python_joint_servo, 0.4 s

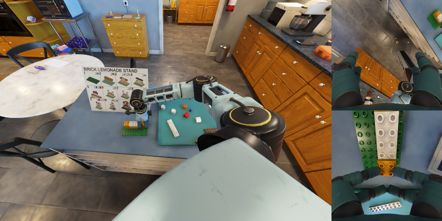R joints 61 43 -83 93 -110 79 -88, 463 -189 42, -4 1 -100, 75 -66 -3, 20, tips 19 -18 110, 19 18 108, -19 9 105, -19 -9 105. L joints 2 135 27 87 139 -113 108, 355 354 565, 0 0 -100, 0 -100 0, 112, tips 19 66 131, 19 -66 131, -19 -66 131, -19 66 131. Torso joints 804. Base. Head -41 52. Camera 109 -49 646, 46 -40 -79, -66 -75 0
right.servo_j([1.059, 0.753, -1.451, 1.621, -1.923, 1.374, -1.542])
right.gripper.move(0.020)
right.move_thumb(0.019, -0.018, 0.110)
right.move_index(0.019, 0.018, 0.108)
right.move_middle(-0.019, 0.009, 0.105)
right.move_ring(-0.019, -0.009, 0.105)
left.servo_j([0.035, 2.364, 0.473, 1.510, 2.420, -1.974, 1.883])
left.gripper.move(0.112)
left.move_thumb(0.019, 0.066, 0.131)
left.move_index(0.019, -0.066, 0.131)
left.move_middle(-0.019, -0.066, 0.131)
left.move_ring(-0.019, 0.066, 0.131)
torso.move(0.804)
base.move(0.000, 0.000, 0.000)
head.move(-0.722, 0.915)

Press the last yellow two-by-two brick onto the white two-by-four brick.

right.servo_j([1.049, 0.749, -1.445, 1.591, -1.897, 1.359, -1.581])
right.gripper.move(0.005)
right.move_thumb(0.019, -0.011, 0.106)
right.move_index(0.019, 0.008, 0.102)
right.move_middle(-0.019, 0.009, 0.104)
right.move_ring(-0.019, -0.009, 0.104)
head.move(-0.719, 0.915)
